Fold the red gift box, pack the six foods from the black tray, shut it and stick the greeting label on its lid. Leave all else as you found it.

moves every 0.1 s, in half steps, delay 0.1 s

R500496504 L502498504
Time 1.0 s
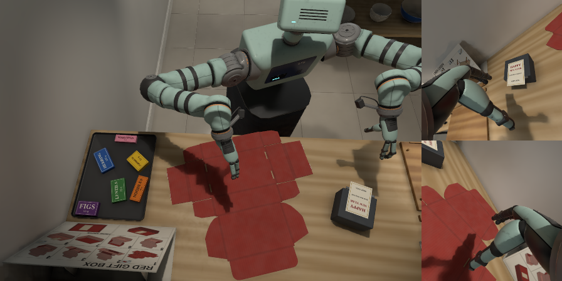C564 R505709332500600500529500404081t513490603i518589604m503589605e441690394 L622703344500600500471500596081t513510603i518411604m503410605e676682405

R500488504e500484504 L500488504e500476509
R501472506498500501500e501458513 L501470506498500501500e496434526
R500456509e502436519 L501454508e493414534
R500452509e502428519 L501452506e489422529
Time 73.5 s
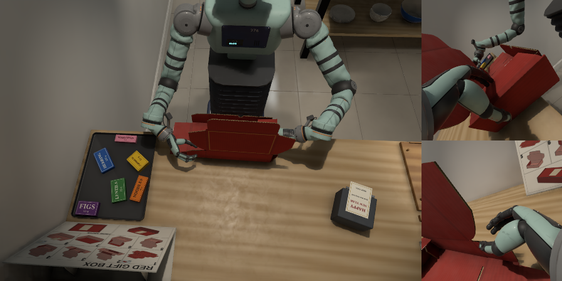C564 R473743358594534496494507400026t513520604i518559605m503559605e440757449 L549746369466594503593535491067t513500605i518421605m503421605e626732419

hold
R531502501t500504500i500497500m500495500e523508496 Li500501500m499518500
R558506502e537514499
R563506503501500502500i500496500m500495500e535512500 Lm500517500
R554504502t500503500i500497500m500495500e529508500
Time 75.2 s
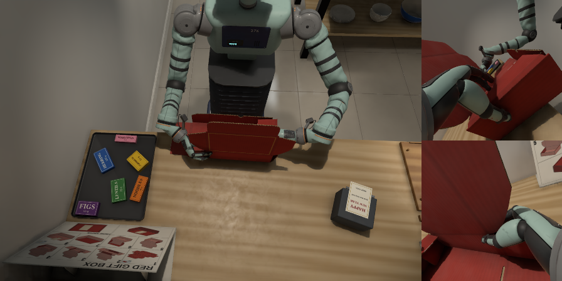C564 R487745357594533498493512401000t513532605i518543606m503545606e448760449 L546746368450586505586551492061t513501604i518422605m503434605e623738422

Ri499491496 Lm500499500
Ri499492497 Lm500497500
R499498503 Lt500497500m500495500
Lm501494500
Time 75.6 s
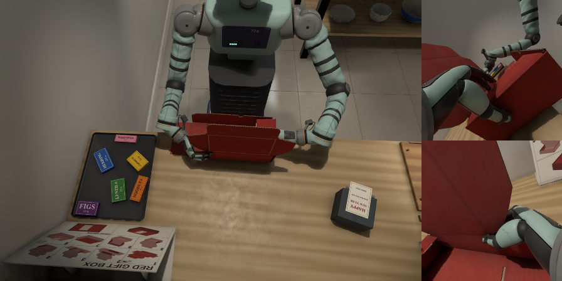C564 R487745357594534498493513401000t513533604i518543605m503544606e447760448 L546746368447584505584554493063t513501604i518422605m503431605e623739423

Lm501494500
Lt499498500m501494500
Lm500495500
hold
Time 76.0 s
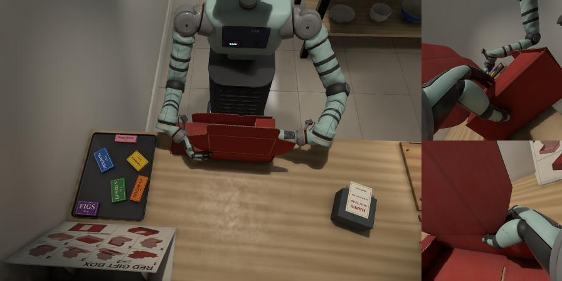C564 R487745357594534498493513401000t513533604i518543606m503544606e447760448 L546746368446584505584554493064t513499604i518422605m504423605e623740423

Lt500500501m500498500
hold
L497498503m500499500
L496498506
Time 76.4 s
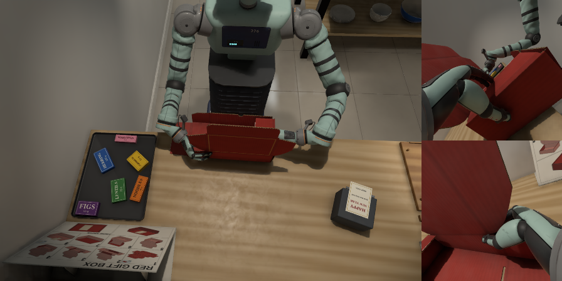C564 R487745357594534498493513401000t513533604i518543606m503544606e447760449 L545746369446584505584554493066t512500605i518422605m504421605e623740423

Lt500501500i500501500
Lt501496500i500504500m500502500
Lt501494500i500505500m500503500
hold
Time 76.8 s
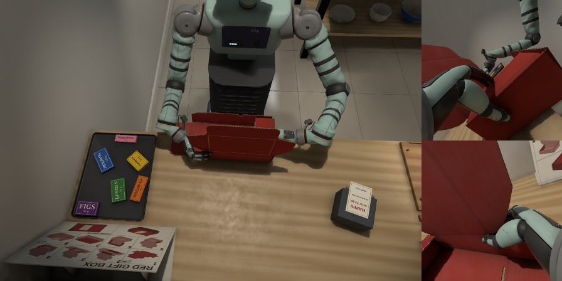C564 R487745357594534498493513401000t513533604i518543606m503544606e447760449 L545746369446584505584554493065t512499605i518423605m504421605e623740423

R501500502t501523490i498486493m501492496 L497504503499500487500t500494500i500505500m500504500
R501502502t504533481i498478487m501488493 L495512502496500462500t500494500i500505500m500504500
R499504503t504535478i497477486m501487492 L493514503496500456500i500506500m500505500e499466470
Rt504535478m500487493 L495510502497500473500i500506501
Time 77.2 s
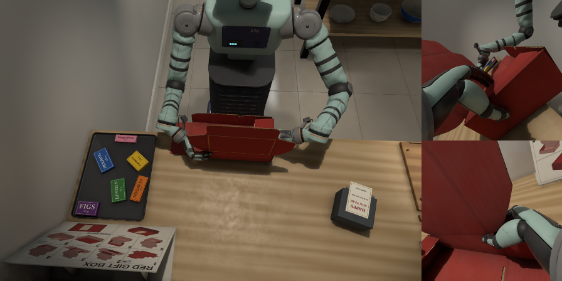C564 R487746357594533498493513401000t514533604i518542605m506543605e447760449 L545748369465594503593535492059t512495605i518425605m503423605e623735419

Rm498488493 L495508502498500486500t500496500i500508501m500506500
L495508502500500489500t500495500m500505500
Rm500487493 L492506501500500489500t500495500
L494506501498500490500t501494500i500505500m500503500
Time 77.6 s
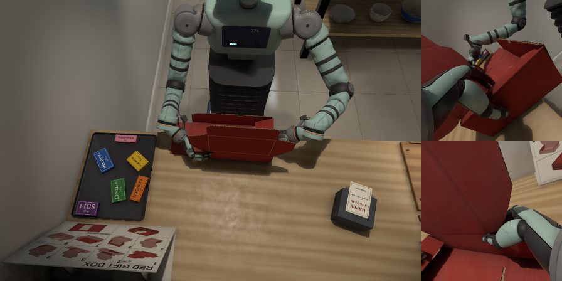C564 R487746357594533497493513401000t513534604i518542605m504544605e447760449 L544750369474597503596526492052t512494605i518430606m503428605e623733417

L496508502498500490500t500493500
L499510503500500489500
L501510502500500489500t500493500i500504500m500502500
L503510501500502489500t501493500i500504500m500503500
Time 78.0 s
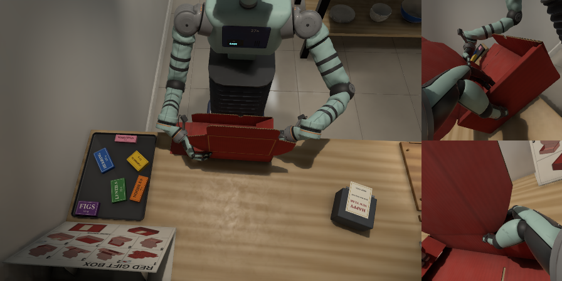C564 R487746357594533497493512401000t513534604i518542605m502544605e447760449 L545752369482598502598518492047t512491605i517433606m503431605e622731415

L504508500499502487500t501493500i500505500m500503500
L504508500499500487500t500494499i500505499m500503499
L503508501498500486500t500494499i500506499m500504500
L504508500498500486500i500506499m500504500
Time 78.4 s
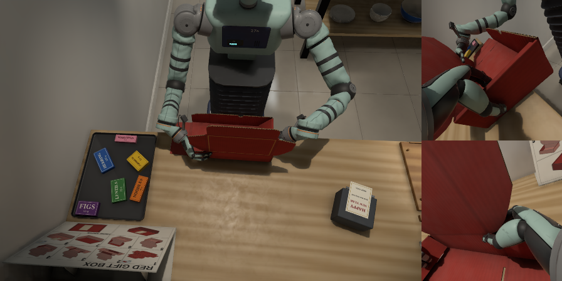C564 R487746357594533497493512401000t513534604i518542605m502544605e447760449 L546754369491600501599509491038t513485604i517436605m503434605e622729414

L507506501498500490500t500495500i500505500
L507504501499500498500t501494500i500505500m500503500
L507502501501500506500i500505500m500503500
L507500501500500511500t500495499i500506499m500504499
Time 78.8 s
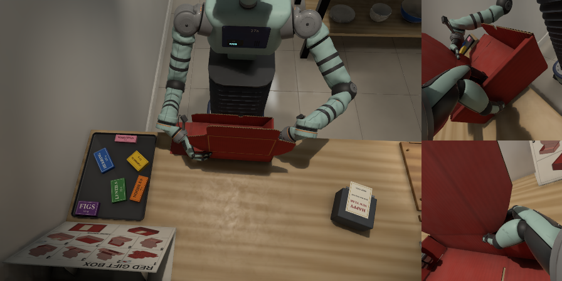C564 R487746357594533497493512401000t513534604i518542605m502544605e447760449 L548755369494600500599506491027t513479604i517441605m504438605e623728414

L507498501502500514500t500494499i500507499m500505500
L506496499502500519500t500493498i500508498m500504499
L506496499502500519500t501493498i500509498m500504499
L507496501501500517500t501492498i500510498m500505499
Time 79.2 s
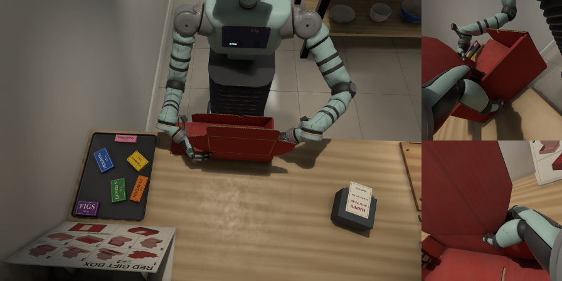C564 R487746357594533497493512401000t513534604i518542605m502544605e447760449 L549755369483599502598517491021t513476603i518442605m503441605e624731417

L505496502501500513500i500511498
Lt501492498i499512497m500506498
Lt501492498i499513496m500507498
Lt501491498i499514496
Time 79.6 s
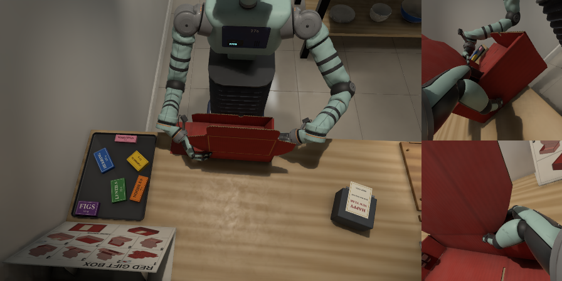C564 R487746357594533497493512401000t513534604i518542605m502544605e447760449 L549755369476597502597524491020t513474603i517442606m503441605e625734419

Lt501490497m500507498
Lt501488497i500515496
Lt502487496i500515495m501508497
Li500516495
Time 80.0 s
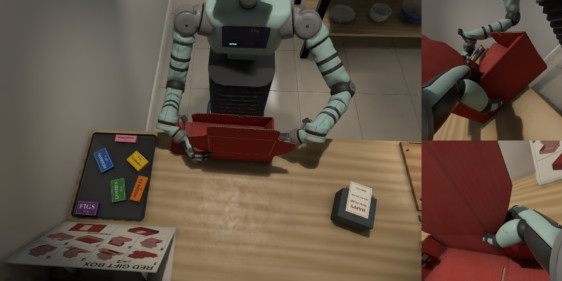C564 R487746357594533497493512401000t513534604i518542605m502544605e448760449 L549755369476597502597524491019t513474603i517442606m503442605e625734419

L501492502t502486495
L501488502t502485495i499517494m500509497
L501488502t502484494i499518494
L501490502
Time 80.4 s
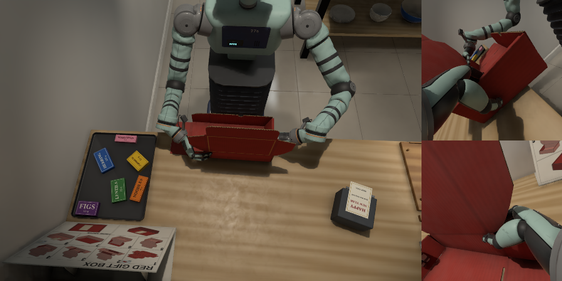C564 R487746357594533497493512401000t513534604i518542605m502544605e447760449 L549755369477597502597524492019t513474603i517443605m504442605e625733419

Lt502482493i500518493m500509496
Lt502479492i500521493m500511496
Lt502478491i500521492m500511496
Rt503534478m502487492 Lt503477491
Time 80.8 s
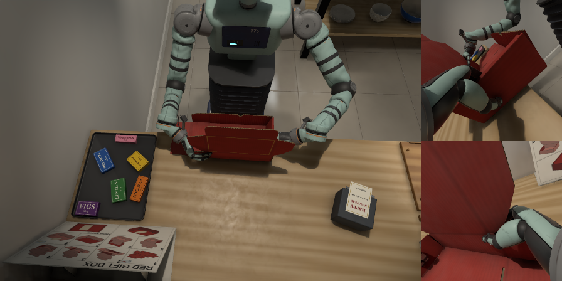C564 R487746357594533497493512401000t513534604i518542605m502544605e447760449 L549754369477597502597524491014t513473603i518447605m503446604e625733419

Lt503475490i498519492m500509497
Lt502474488i496518492m500508497
Lt502475488i496515493m500506498
Lt502474487i497517493m501507498
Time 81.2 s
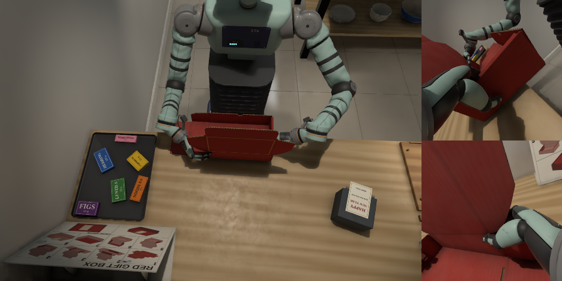C564 R487746357594533497493513401000t513534604i518542605m504544605e447760449 L549754369476597502597524492005t513469603i516453603m503452603e625733419

L496500502499500498500t504477489i502515494m501506498
L496510502499500494500t503483494i500511496m501504499
L496516502499500492500t500490496i497507497m500501499
L497518503499500492500t499494498i497504498m500499500
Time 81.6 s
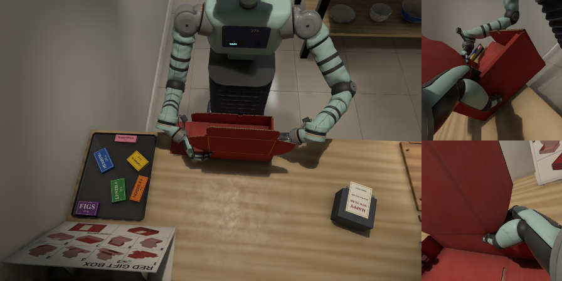C564 R487746357594533497493513401000t513534604i518542605m504544605e447760449 L549756369480598502598520491005t514470603i518453604m504452603e625733419

L498522501499500494500t499497499i499502499
R500504500 L497524499t500500501i500501500m500499501
L498518501t500501501i500501500
L499514503t501500500m500499501
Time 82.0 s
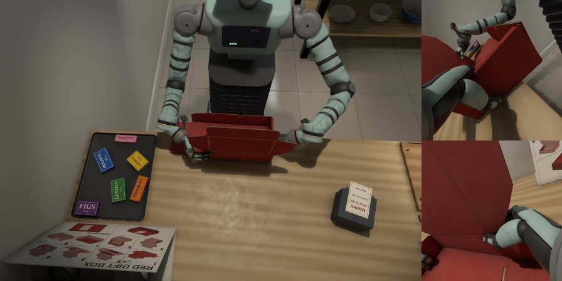C564 R487746357594533497493513401000t513534604i518542605m504543605e447760449 L549759369482598501598518491008t513471604i517452604m504450604e624733419

L499514503t501498500m500500501
Lt501499500
Lt500499500
Lt500500501i500500501
hold
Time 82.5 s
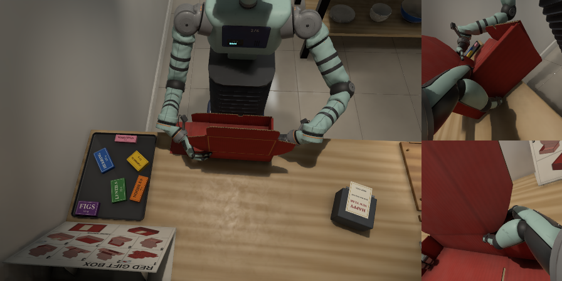C564 R487746357594533497493512401000t513534604i518543605m504544605e447760448 L549759369482598501598518491008t513472604i517452605m504450605e624734419

Lt500501500m500499500
hold
R498502501t501519492i499488494m500493497 Lt500501500
R498500501t500501500i500499500m500499500 L498510501t500500501i500500499m500501500
R496498502t500499500i500501500m500501500 L501506502t500501501i500499500m500499500
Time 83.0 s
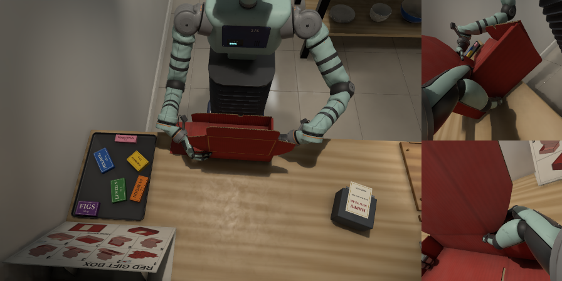C564 R487746357594533497493513401000t513533604i518543605m503544605e447760448 L549759369482598502598518491009t513472604i517451606m504449605e624734419

R496496502t500499500i500501500m500502500 L501502502t500502500i500498500
R471486504t500499499i500502499m500502499 L499492503t500503500i500497500m500497500
R426470507t500498499i500503499m500502499 L499480503t500504500i500497500m500497500
R406462516496496502500t500492500i499510500m500508500e441474500 L497448503500498496500t500508500i500490500m500492500
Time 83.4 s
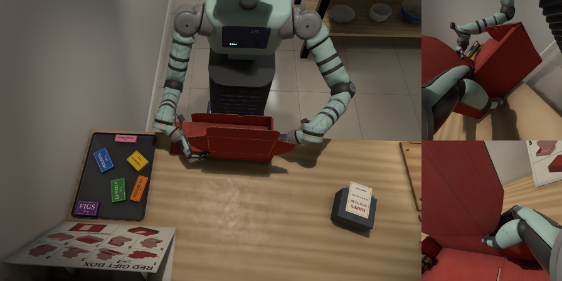C564 R479743357594534498493513401003t513530604i518545605m503547605e441758449 L549758369482598502598518491014t513474605i517448605m504447605e625733418

R410464525494490507500t499486500i499515500m500514500e444474503 L495410502500496489500m500492500
R436472538488482517500t500489500 L485396505497494484500t500506500
R468482552478472525500t500494500i500507500 L466404507495488480500t500503500
R490488561475464531500 L437436506490478478500e460446450
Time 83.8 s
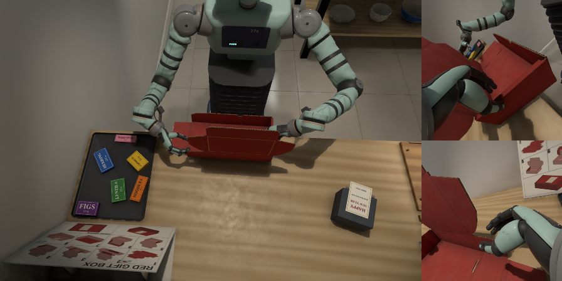C564 R465738365589545506505503400028t513519604i517560605m503560605e430753451 L546738369494600499600506497029t513482605i518440606m504440605e625718410

R498492564472460535500 L406474510485470476500e431468448
R502494563472460535500 L406518510486472478500
R507492560474460534500 L431558507489480485500
R514492561474460534500e479486507 L462584504492488493500
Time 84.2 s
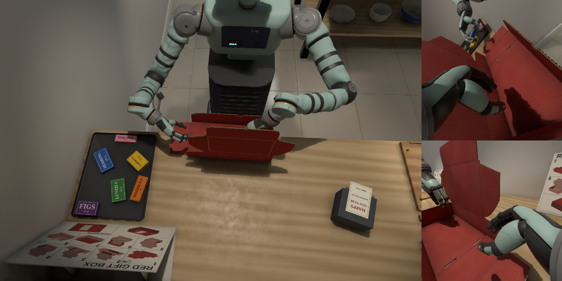C564 R464737378573566516531488406030t513518604i518560605m503560605e425751454 L529739370511599491598491515030t513482605i517439606m504439605e614713402

R519492562474460534500e483488506 L488596503
R519492562474460534500e479486507 L502586504
R519492562474460534500e478484505 L503562503
R516492561474460534500e479484507 L502534504
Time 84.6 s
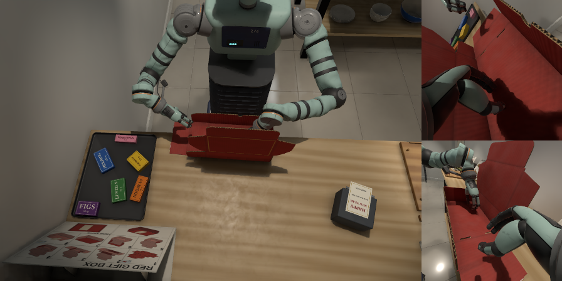C564 R466736391548586518561482423030t513518604i518560605m503560605e420748457 L526757370513599489598489519030t513482605i517439606m504439605e609724405

R514494561474462534500e479482507 L502514504
R517496562474462534500e479482507
R519496562474460536500e480482505
R514496546479468527500e485484500 Li502497501
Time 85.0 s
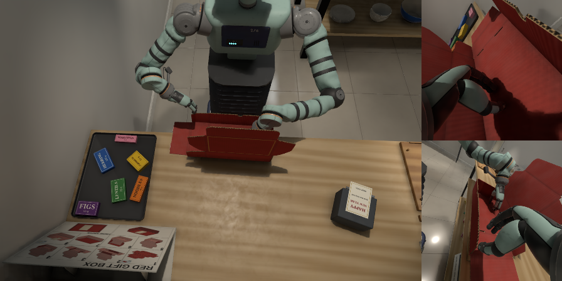C564 R468736406515599506586489451030t513518604i518560605m503560605e414744459 L525759370512599488598490519029t513482605i516442605m504439605e609727406

R508496523e493492499 Li502496501
R505498506499496503500 Li502496501
Li502496501
L505512502i502495502
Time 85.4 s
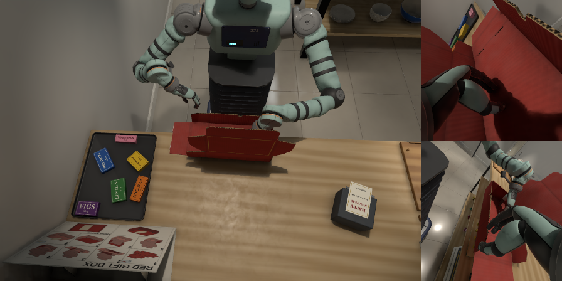C564 R469736409509600502590492457030t513518604i518560605m503560605e413743459 L525759370512599488598491519029t513482605i517442604m504439605e609727406

hold
Li502494502
R503496501
Li502493502
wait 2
R499544512483490497500 Li502492501
R495588518467480495500e593608590
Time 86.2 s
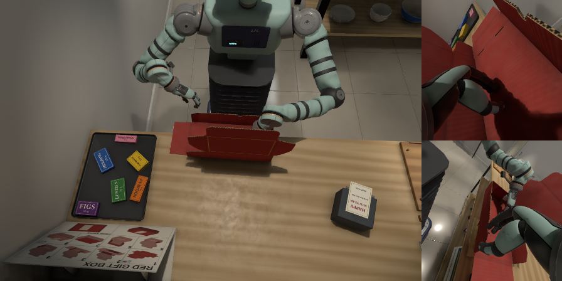C564 R469736409510600502590492457030t513518604i518560605m503560605e412743459 L526759370511599488598491519029t513482605i518441606m504439605e609727406

R491590509461482496500e618604587
R488574488463486497500e611572557 Li502491501
R487542457480492496500e565532499
R493508431498496495500e519500445
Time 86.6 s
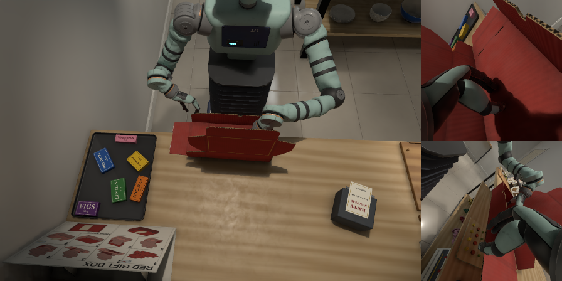C564 R467755408517596476594477474030t513518604i518560605m503560605e437764475 L526759370512599488598491519030t513482605i518440605m504439605e609727406

R509494423505498491500e510490425
R526492427505498487500e520492427
R547494439506496484500e531496438
R563494454509494485500e537498446 Li502491502
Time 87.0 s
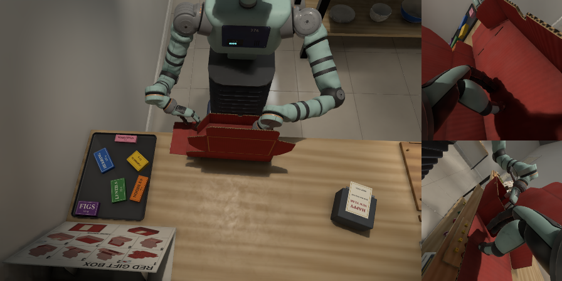C564 R471755391526595480592470476030t513518604i518560605m503560605e441762460 L526759370512599488598491519030t513482605i518441605m504439605e609727406

R571494472519490494500m500501501e525490447 Li502490502
R579496491528486503500
R579498510534482511500
R570498523533480516500i500501500
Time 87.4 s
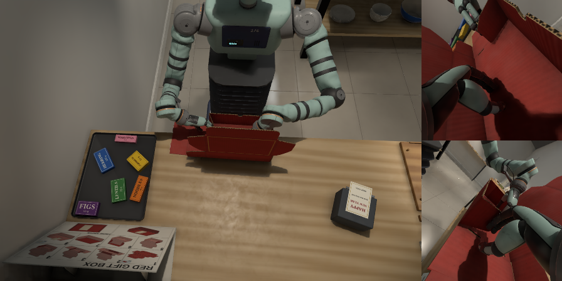C564 R488755387529596500594472480030t513518604i518560605m503561606e443758448 L526759370512599488598491519030t513482605i518440605m504439605e609727406

R539498520520486511500 Li502490501
R505498506503498503500
R459496488480512489500i500501500e511522530
R419494475463522481500e520536555 Li502490501
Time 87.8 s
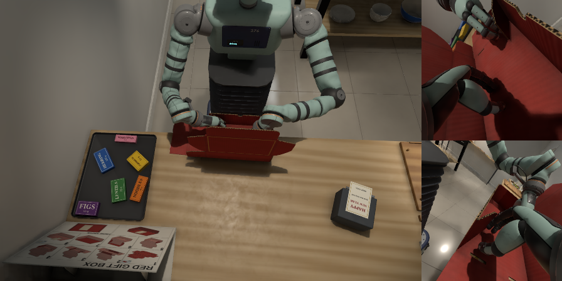C564 R493755390523597510596479483030t513518604i518560605m503561606e442757447 L526759370511599488598491519030t513482605i518440605m504439605e609727406

R401498485466528489500e508530558
R404500497480532500500e494518549
R427498489504542505500e486504524 Li502490502
R447496475523552503500e482494499
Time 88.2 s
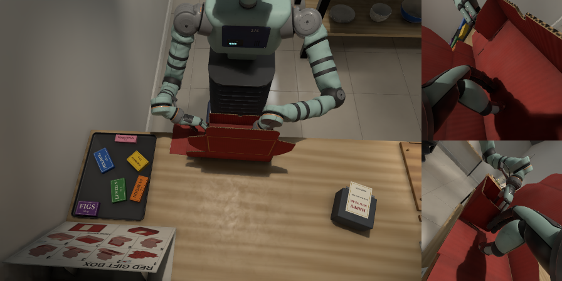C564 R475754386530595487590468471030t513518604i518561605m503561606e443761456 L526759370512599488598491519030t513482605i518440605m504439605e609727406

R457494469530554504500e481488487
R459494468532556503500e478484481 Li502489501
R458494466532556503500e477480478
R460494465532556503500e477476473
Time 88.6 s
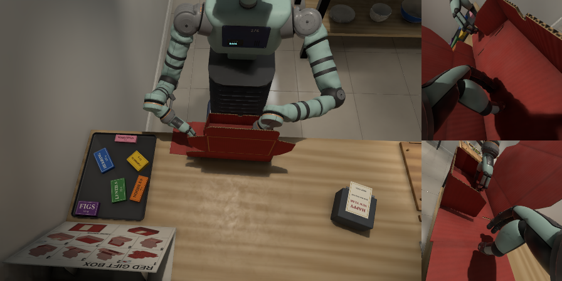C564 R465754380524597497571480432030t513518604i518561605m503561606e438759454 L526758370511599488598491519030t513482605i518440606m504439605e609727406

R463492462532558503500e479474468
R468494453530558504500e486472460
R483500433522558505500e508476450
R502504422514556507500e530482445 Li502488501
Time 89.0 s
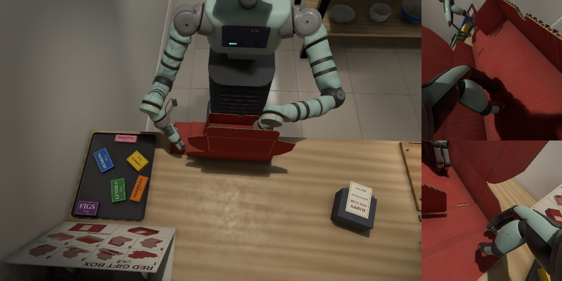C564 R457753372523597511535502406030t513518604i518561605m503561606e434753447 L526759370512599488598491519030t513482605i518440605m504439605e609727406

R538502443507536506500e542492457
R565500479499512503500
R549498522489488500500
R519498553481472497500
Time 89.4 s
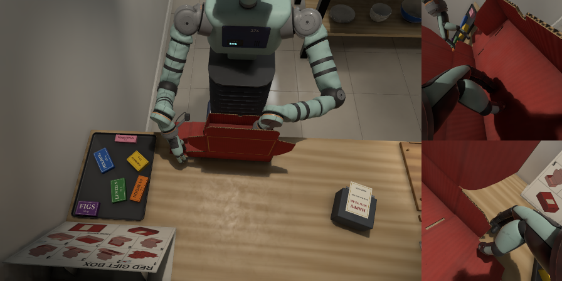C564 R465754361523597511511508401030t513518604i518561605m503561606e441752440 L526759370511599488598491519030t513482605i518439605m504439605e609727406

R507498560477462493500
R511498554474452492500e497528552
R517500543473448494500i500498500e504522538
R526500532475448498500e504514524
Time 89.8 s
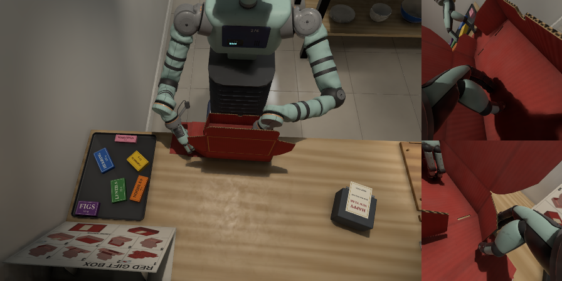C564 R468754372525597500541489409031t513518604i517562605m503561606e440758451 L526759370512599488598491519030t513482605i518439605m504439605e609727406

R530498524477448502500i500497500e504506509 Li502488502
R532498517476448504500e508500499
R536498508476446504500i501499500e512498488
R541500499476448504500e514496478
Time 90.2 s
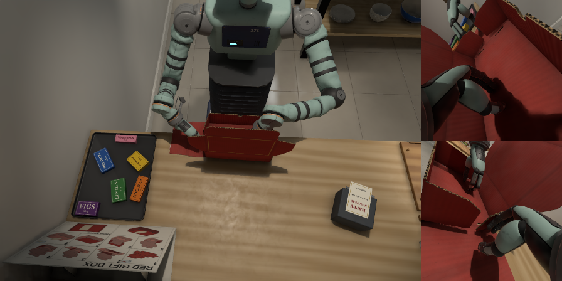C564 R474754376525597492569477432030t513518604i517560605m503561606e441759453 L526758370512599488598491519030t513482605i518440606m504439605e609727406

R551506490476454515500e524496470
R561508479475462527500i500501500m500500499e533492461
R563512465474468534500e543488454
R555514458474474536500e546486455 Li502487501
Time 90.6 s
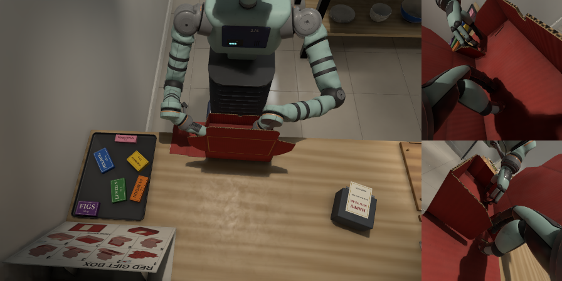C564 R485755374518597482591477465030t513518604i518560605m503561606e446758446 L526758370512599488598491519030t513482605i518440606m504439605e609727406

R533506472482484523500
R507498492494498507500
R482494514509510487500 Li502488500
R463490530518518472500
